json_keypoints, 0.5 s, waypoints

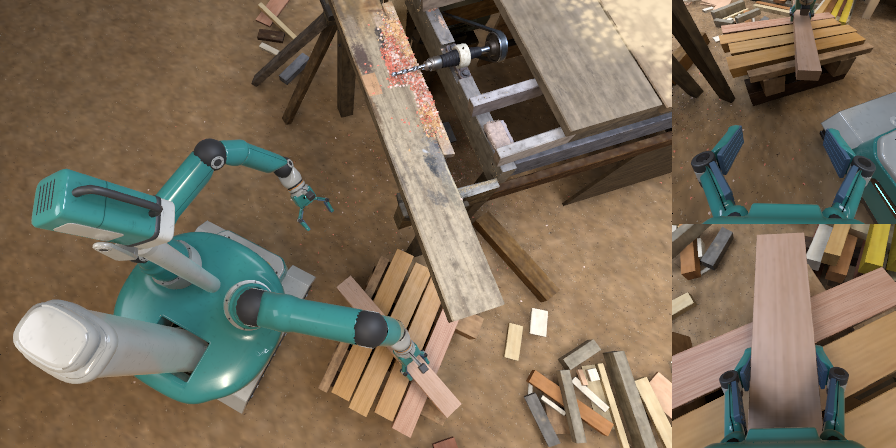R 144 -720 217, -24 -60 -76, -93 37 0, 67. L 435 -193 306, -32 -77 -56, -92 38 0, 96. Camera 39 -467 1765, 27 14 -95, 46 -89 0
{"right": {"points": [172.5, -648.2, 308.4, 183.8, -736.3, 216.9, 103.5, -703.9, 216.6]}, "left": {"points": [473.3, -100.5, 372.4, 381.4, -170.3, 305.8, 488.4, -214.7, 305.6]}}

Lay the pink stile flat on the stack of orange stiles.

{"right": {"points": [173.4, -648.9, 308.6, 197.4, -742.5, 216.8, 90.5, -698.3, 216.8]}, "left": {"points": [473.3, -100.4, 372.4, 381.4, -170.3, 305.9, 488.4, -214.7, 305.6]}}
